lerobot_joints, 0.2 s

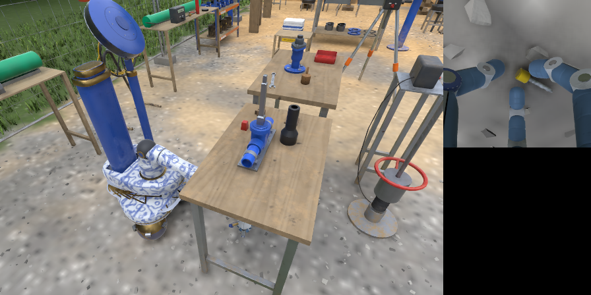R joints 1 101 20 37 -28 45 -88, 632 60 24, 0 0 -100, -24 97 0, 29, tips 0 -23 146, 20 11 146, -19 11 147. Torso joints 18. Base. Camera 879 -764 1433, -33 70 -64, 91 41 -2
{"j1.pos": 1.0, "j2.pos": 100.8, "j3.pos": 20.1, "j4.pos": 37.2, "j5.pos": -28.3, "j6.pos": 44.8, "j7.pos": -87.8, "grip.pos": 21, "thumb_x.pos": 0.0, "thumb_y.pos": -23.0, "thumb_z.pos": 146.3, "index_x.pos": 19.6, "index_y.pos": 11.3, "index_z.pos": 146.1, "middle_x.pos": -19.2, "middle_y.pos": 11.0, "middle_z.pos": 146.8, "t1.pos": 17.9, "forward.pos": 0.0, "left.pos": 0.0, "turn_left.pos": 0.0}

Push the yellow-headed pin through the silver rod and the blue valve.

{"j1.pos": 0.5, "j2.pos": 103.2, "j3.pos": 20.5, "j4.pos": 33.3, "j5.pos": -28.1, "j6.pos": 46.0, "j7.pos": -88.8, "grip.pos": 21, "thumb_x.pos": 0.0, "thumb_y.pos": -23.1, "thumb_z.pos": 146.3, "index_x.pos": 20.0, "index_y.pos": 11.5, "index_z.pos": 146.2, "middle_x.pos": -19.6, "middle_y.pos": 11.1, "middle_z.pos": 146.9, "t1.pos": 18.0, "forward.pos": 0.2, "left.pos": 0.0, "turn_left.pos": 0.0}
